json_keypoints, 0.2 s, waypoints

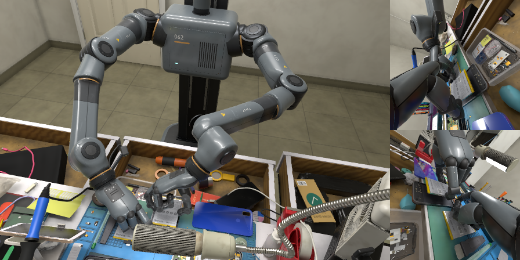R 774 -34 111, 15 24 -96, 59 76 28, 0, tips 35 77 94, 30 110 120, 6 41 65, -13 37 59. L 745 42 149, 47 1 -88, -15 99 -6, 32, tips 16 -13 112, 27 -80 113, 6 -44 64, -13 -42 57. Camera 1085 138 767, -73 -9 -68, -17 98 6
{"right": {"points": [755.2, -63.0, 225.8, 767.9, -41.7, 107.9, 779.6, -26.5, 113.6], "thumb": [34.9, 77.5, 94.1], "index": [29.5, 109.8, 120.3], "middle": [5.6, 40.6, 64.8], "ring": [-13.0, 37.3, 59.3]}, "left": {"points": [688.2, 39.8, 255.0, 741.3, 67.3, 147.7, 748.9, 15.8, 151.0], "thumb": [16.4, -13.4, 112.0], "index": [26.9, -79.7, 112.8], "middle": [5.6, -44.5, 64.4], "ring": [-13.5, -42.2, 57.4]}}

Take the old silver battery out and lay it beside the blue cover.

{"right": {"points": [755.9, -60.9, 214.1, 765.9, -43.6, 95.3, 777.8, -28.2, 100.3], "thumb": [35.0, 77.5, 94.5], "index": [28.5, 95.8, 123.9], "middle": [5.6, 39.9, 65.3], "ring": [-12.8, 37.3, 59.2]}, "left": {"points": [688.9, 40.6, 257.9, 742.7, 60.9, 150.9, 748.2, 23.8, 153.2], "thumb": [19.0, -30.9, 108.4], "index": [25.9, -62.6, 107.6], "middle": [5.6, -44.5, 64.3], "ring": [-13.5, -42.2, 57.3]}}
